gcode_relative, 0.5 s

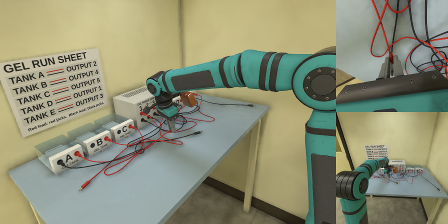R 664 -225 61, -11 -18 -98, 86 -51 0, 11. Camera 259 506 505, 46 -80 -40, -88 -47 -7

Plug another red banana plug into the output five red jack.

G91 G1 X15.3 Y-36.0 Z34.9 A0.1 B0.1 C10.6 S0.0
